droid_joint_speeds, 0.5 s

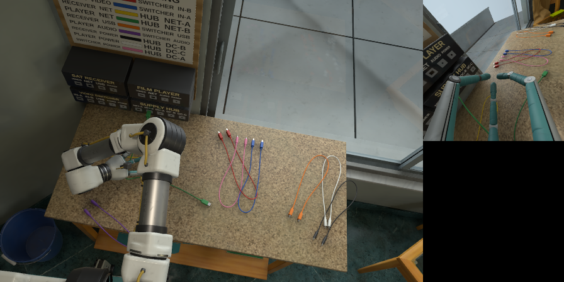R joints 103 2 -128 105 -119 108 121, 527 -140 229, 60 -68 -42, -63 -8 -78, 17, tips 0 -15 199, 13 8 199, -13 7 200. Torso joints 450. Base. Camera 14 -292 1419, 45 -3 -89, 11 -99 8

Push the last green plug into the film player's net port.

[-0.16, 0.21, 0.09, -0.20, 0.14, 0.02, 0.39, 0.90, 0.000, 0.000, 0.000, 0.000, 0.000, 0.000, 0.000, 0.000, 0.000, 0.000, 0.000, 0.000, 0.000]
